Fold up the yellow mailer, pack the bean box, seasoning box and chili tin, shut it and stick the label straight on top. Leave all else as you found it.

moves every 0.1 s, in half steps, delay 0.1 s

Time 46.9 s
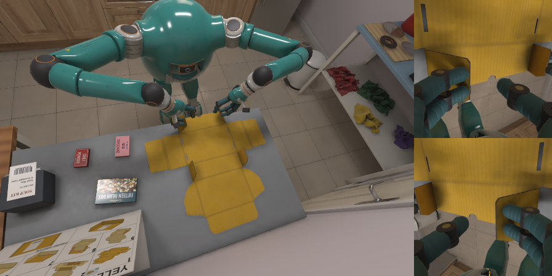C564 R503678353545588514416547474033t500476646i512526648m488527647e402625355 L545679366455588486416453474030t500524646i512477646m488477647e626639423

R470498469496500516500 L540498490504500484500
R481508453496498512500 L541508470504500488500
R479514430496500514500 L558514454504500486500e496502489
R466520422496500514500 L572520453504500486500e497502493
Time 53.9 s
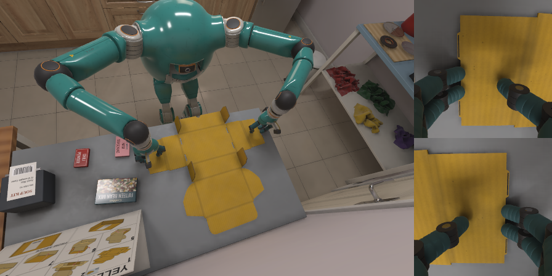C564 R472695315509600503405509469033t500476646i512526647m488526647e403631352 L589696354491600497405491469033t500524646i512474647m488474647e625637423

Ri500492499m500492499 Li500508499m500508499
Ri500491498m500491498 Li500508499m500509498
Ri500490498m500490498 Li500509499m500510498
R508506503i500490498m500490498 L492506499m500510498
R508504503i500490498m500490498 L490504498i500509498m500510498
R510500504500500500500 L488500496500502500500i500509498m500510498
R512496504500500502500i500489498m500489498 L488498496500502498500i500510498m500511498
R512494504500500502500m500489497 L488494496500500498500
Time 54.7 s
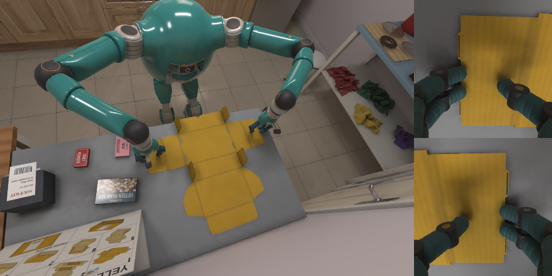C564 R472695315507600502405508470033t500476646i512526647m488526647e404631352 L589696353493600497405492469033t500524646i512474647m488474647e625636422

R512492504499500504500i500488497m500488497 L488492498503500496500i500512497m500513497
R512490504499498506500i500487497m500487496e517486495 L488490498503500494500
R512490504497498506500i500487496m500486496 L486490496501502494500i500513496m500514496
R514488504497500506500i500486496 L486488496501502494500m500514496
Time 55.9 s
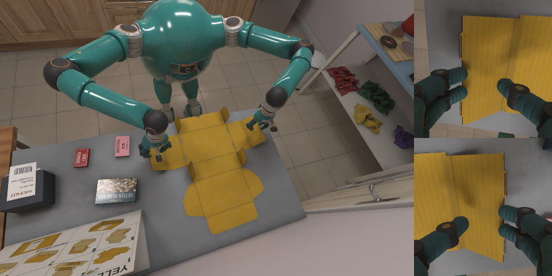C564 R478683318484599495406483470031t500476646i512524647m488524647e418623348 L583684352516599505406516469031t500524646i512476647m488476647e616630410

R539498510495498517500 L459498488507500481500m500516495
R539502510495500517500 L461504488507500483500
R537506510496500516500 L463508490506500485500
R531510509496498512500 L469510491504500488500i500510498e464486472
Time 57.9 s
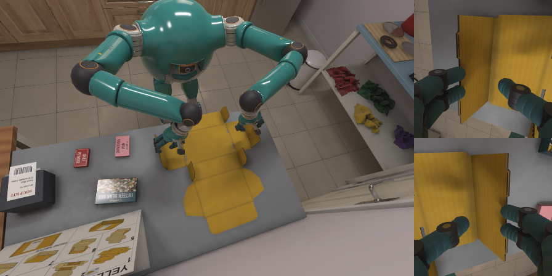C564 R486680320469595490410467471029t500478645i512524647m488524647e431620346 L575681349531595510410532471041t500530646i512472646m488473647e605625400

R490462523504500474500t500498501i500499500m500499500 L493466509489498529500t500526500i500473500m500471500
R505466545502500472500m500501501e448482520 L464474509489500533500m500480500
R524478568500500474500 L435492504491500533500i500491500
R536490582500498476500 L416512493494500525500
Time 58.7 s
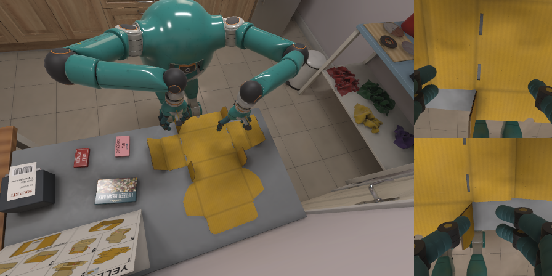C564 R494674347501600491405498469027t500477646i512522646m488522647e419616351 L549682346500600501405500469100t500559646i512442647m488442647e601627396

R506542539 L442558481
R499548518 L463558488
R495546505 L481552493
R496536501e499510496 L492542499
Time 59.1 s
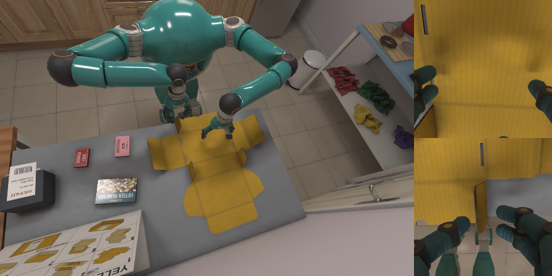C564 R495684354503600491405500469027t500477646i512522646m488522647e419619349 L538695343500600501405501469100t500559646i512442647m488442647e595633389

R496522499 L498532500
R498512498 L500528500
L502530500
L502532500i500502501m500502501
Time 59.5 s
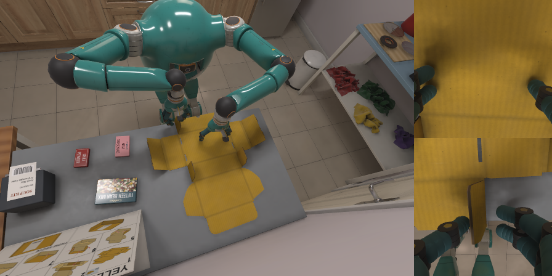C564 R494688355503600491405500469027t500477646i512522646m488522647e419620349 L537696342501600500405500469101t500558646i512440646m488440646e595634389

Lt500501499i500503501m500503501
hold
Lt500502500m500504502
Li500504502
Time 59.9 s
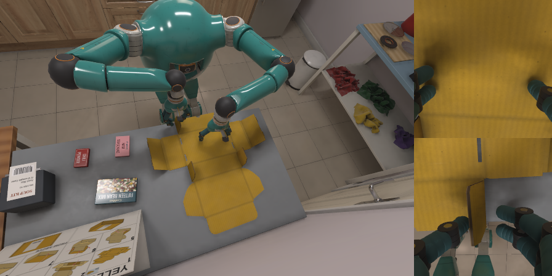C564 R494688355503600491405500469027t500477646i512522646m488522647e419620349 L537696342501600500405501469102t500558645i512440646m488440646e594634389

Li500505502m500505502
hold
R501502494 Lm500506502
Lt500502501i500506502
hold
Li500504501m500504501
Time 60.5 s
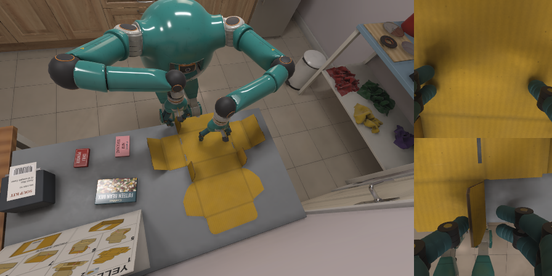C564 R495688354503600491405500469027t500477646i512522646m488522647e419620349 L537696342501600500405501469101t500559646i512441647m488441647e594634389

Lt500497501i500504501m500505501
Rt500506500i500496500m500494500 Lt500491501i500508501m500508501
Lt500486501i500511501m500512501
R503500496t500506500i500496501m500494500 Lt500488501m500511502
Rt500506500i500496501m500494500 Lt500489501i500511502m500511502
Rt500506500i500495500m500494500 Lt500492501i500509502m500510502
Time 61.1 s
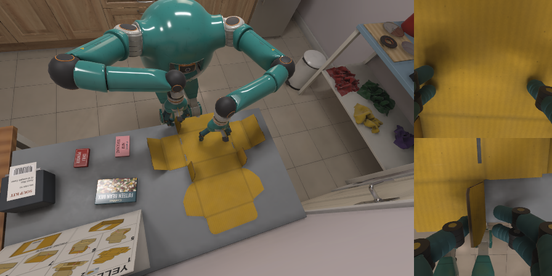C564 R495687354503600491405500469016t500483646i512519647m488516647e419620349 L537696342501600500405500469101t500558646i512440646m488440646e594634389

Rt500506500i500494500m500494500 Lt500493500i500508501m500508501
Rt500506500i500494500m500494500 Lt500495500i500507501m500507501
Rt500506500i500494500m500494500 Li500506501
Rt500505500i500494500m500494500 Lt500497501m500506501
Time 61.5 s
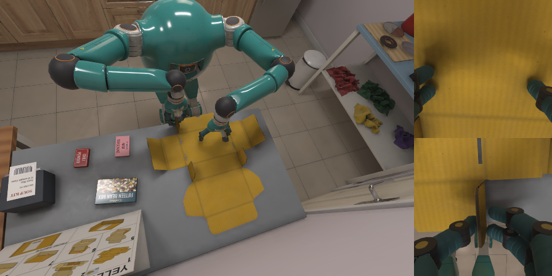C564 R495687354503600491405500469003t500490646i512512647m488509647e419620349 L537697342501600500405501469101t500558645i512440646m488439646e594634389

Rt500500499i500494499m500499499 Lt500498501i500505501m500505501
Rt500503498i500498499m500496498 Li500504501
Rt500507497i500497498m500494497 Lt500499501m500504501
Rt500511496i500495498m500491497 Li500503501
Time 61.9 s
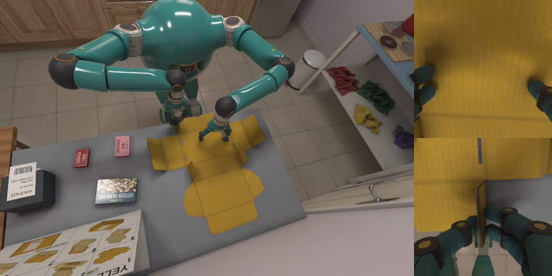C564 R495687354503600491405500469000t500491646i512509647m488508647e419620349 L537697342501600500405501469101t500558645i512440646m488440645e594634389

Rt500512495i500493497m500490496
hold
Lm500503501
Lt500500501
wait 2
R497498491504500501500
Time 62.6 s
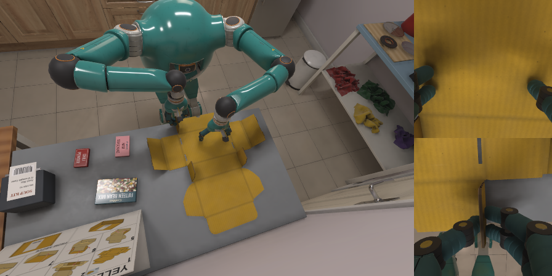C564 R495687354503600491405500469000t500493646i512508647m488508647e419620349 L537696342500600499405500469101t500558646i512440646m488440645e595634389

R494492485506500501500
R499488478510500504500
R506486473514500504500
R511484465514500504500
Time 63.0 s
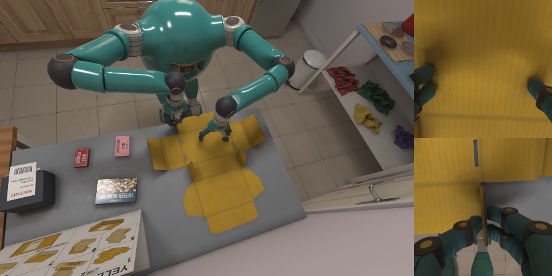C564 R494685351500600499405500469000t500493646i512509647m488508647e419621349 L537696342500600499405500469101t500558646i512440646m488440645e595634389

R513486457516500504500 L504532503
R515490454517500505500
R516496452517500505500 L504532503502502500500i500502501
R516504450515500506500
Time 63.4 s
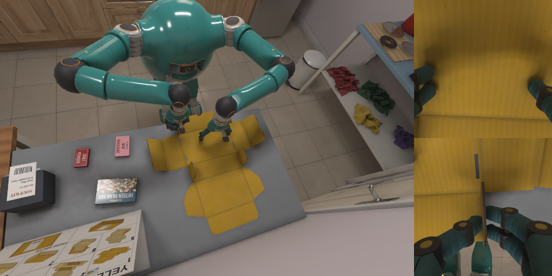C564 R496683344497599511405500469000t500493646i512509647m488508647e425623346 L537696342500600499405500468101t500558646i512440646m488440645e595634389

R516510450515500506500
R515518454517502505500e538516488
R513524457517502505500
R510526463513500506500
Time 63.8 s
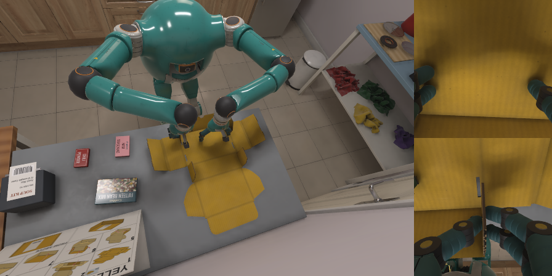C564 R499684336493597524405500469000t500493646i512509647m488507647e433627344 L537696342501600499405500468101t500558646i512440646m488440645e595634389

R509526469512500504500
R508524477508500503500
R504518484506500503500
R504512490
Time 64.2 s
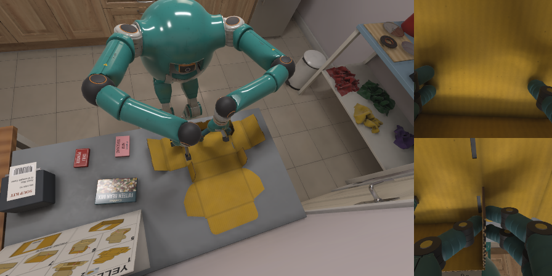C564 R501688331489594533405500469000t500493646i512509647m488507647e439631342 L537696342501600499405500468101t500559646i512440646m488440645e595634389

hold
hold
R501502496500500500500
hold
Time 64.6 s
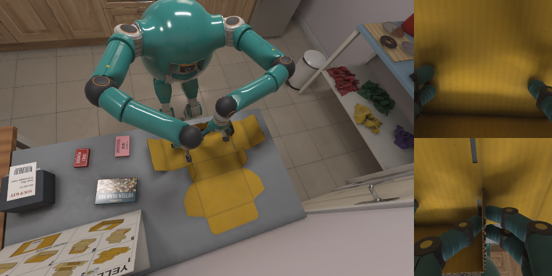C564 R501688331489594534405500469000t500493646i512509647m488507647e439631342 L537696342501600499405500468101t500559646i512440646m488440645e595634389

Ri500492496m500492497
hold
Rt500509496i500493497m500493498
Rt500504498i500497499m500497499
Rt500499500i500501500m500501500
Rt500498500i500502500m500502500
Rt500497500i500503500m500503500
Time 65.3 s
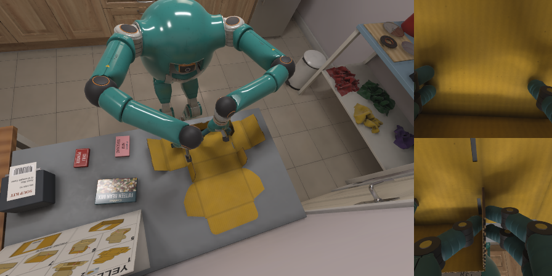C564 R501688331489594534405500469001t500491646i512510647m488509647e439631342 L537696342501600499405500468101t500559646i512440646m488440645e595634389

Rt500496500i500504500m500504500
Rt500490500i500510500m500509500
Rt500488500i500511500m500511500
Ri500508500
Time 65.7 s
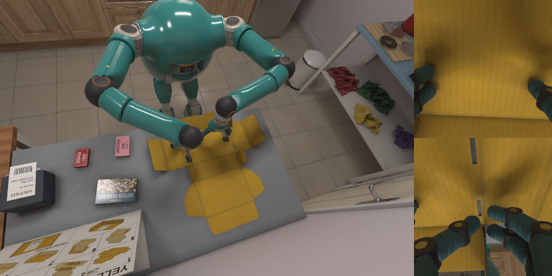C564 R501688331489594533405500469018t500482646i512518647m488517647e439631342 L537696342500600499405500468101t500559646i512440646m488440645e595634389

hold
hold
hold
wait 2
R504502486490500496500
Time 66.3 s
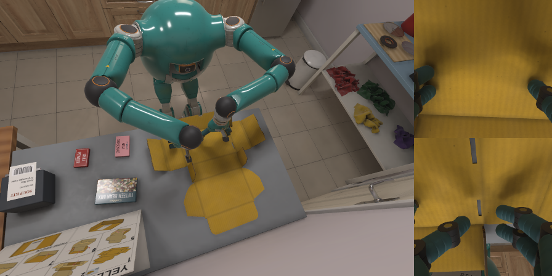C564 R501688331489594533405500469027t500477646i512522647m488522647e439631342 L537696342500600499405500468101t500559646i512440646m488440645e595634389

R511502471481500495500
R518498452467500491500
R526496437454500485500
R527494431456500485500
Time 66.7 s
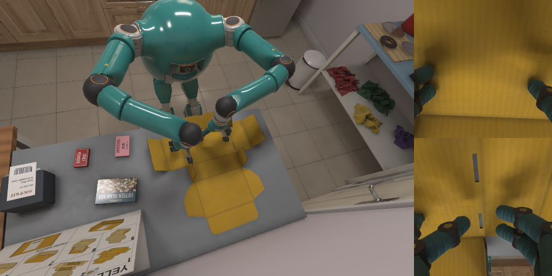C564 R505688321497599510405500469027t500477646i512522647m488522647e437628343 L537696342500600499405500468101t500558646i512440646m488440645e595634389

R525496431463500488500
R523500433479500495500
R520502436492500497500
R517506440
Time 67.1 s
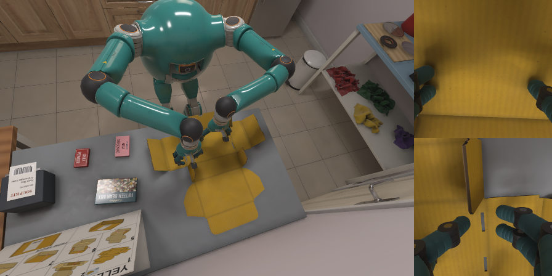C564 R509687308502600493405500469027t500477646i512522647m488522647e441628343 L537696342500600499405500468101t500558646i512440646m488440645e595634389

R515506446498500500500
R512506459
R508504473
hold
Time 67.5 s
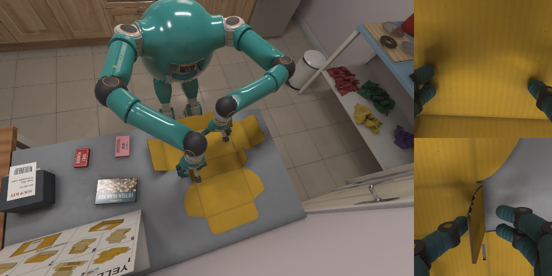C564 R513688298503600492405500469027t500477646i512522647m488522647e448631342 L537696342500600499405500468101t500558646i512440646m488440645e595634389

R501502494
hold
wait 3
Rt500506499i500494499m500494499
hold
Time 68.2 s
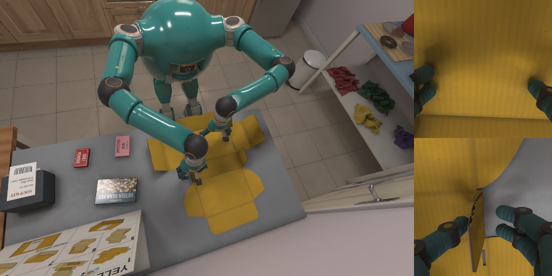C564 R513687297503600491405500469025t500478646i512521647m488521647e448631342 L537696342500600499405500468101t500558646i512440646m488440645e595634389

Rt500506500i500494500m500494500
Rt500505500i500495500m500495500
Rt500504500i500495500m500495500
Rt500505500i500495500m500494500
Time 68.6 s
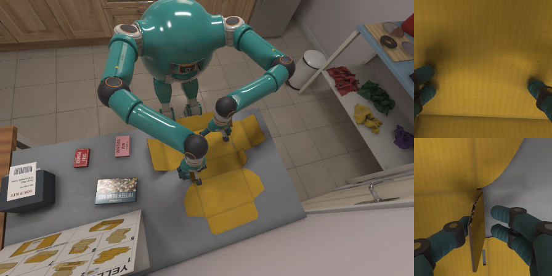C564 R513687297503600491405500469011t500485645i512514647m488514647e448631342 L537696342500600499405500468101t500558646i512440646m488440645e595634389

Rt500505500i500495500m500495500
Rt500505500i500495500m500495500
Rt500505500i500495500m500494500
Rt500505500i500495500m500495500
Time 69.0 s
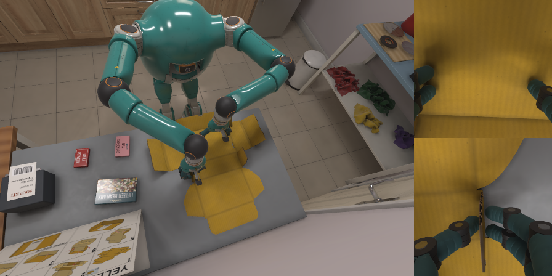C564 R513687297503600491405500469002t500490646i512509647m488509647e448631342 L537696342500600499405500468101t500558646i512440646m488440645e595634389

Rt500502499i500499499m500498499
Rt500505497i500497498m500496497
Rt500509495i500494497m500493496
Ri500493497m500492496
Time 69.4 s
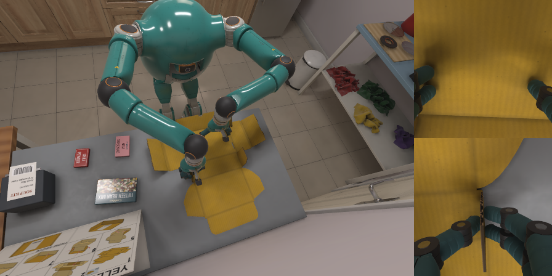C564 R513688297503600491405500469000t500492645i512508646m488508647e448631342 L537696342500600499405500468101t500558646i512440646m488440645e595634389

Rt500509496
R498498500498500500500
R493494503494500499500e481484503
R491490509490500496500
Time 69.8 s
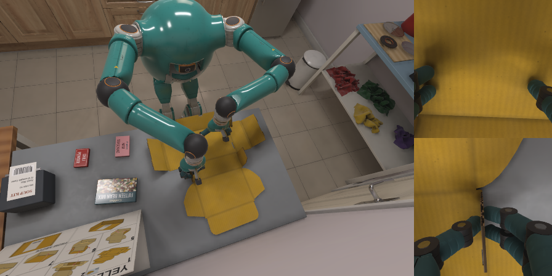C564 R512687298503599489405500469000t500492645i512508646m488508646e446630342 L537696342500600499405500468101t500558646i512440646m488440645e595634389

R491486517486500496500
R492484525481500493500
R491484531479500493500
R490488537479500493500
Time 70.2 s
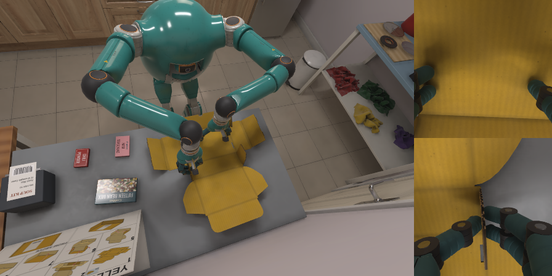C564 R510684303509596473405500469000t500492645i512508646m488507646e435625344 L537696343500600499405500470101t500559646i512440646m488440645e595634389

R489492543477500492500
R487498545475500492500
R487506547475500492500
R487514545477500492500
